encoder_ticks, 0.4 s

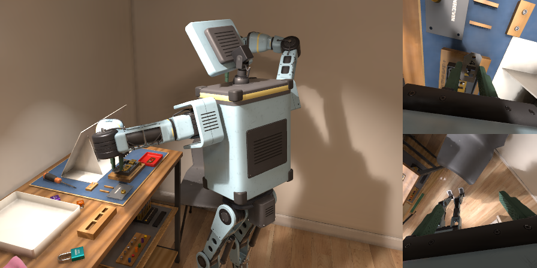R joints -16 137 32 92 131 -86 24, 436 -362 1259, 0 0 -100, 0 -100 0, 110. L joints 75 73 -79 107 -101 79 -21, 400 416 934, 1 0 -100, 82 57 1, 31. Torso joints 508. Base. Camera -921 972 1728, 71 -58 -40, -62 -79 3
1869,3604,2412,3096,3539,1066,2325,110,2901,2874,1151,3260,896,2951,1810,31,508,0,0,2048

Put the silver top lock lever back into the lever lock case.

1869,3604,2412,3096,3539,1066,2324,110,2902,2781,1154,3241,869,2975,1879,0,508,0,0,2048
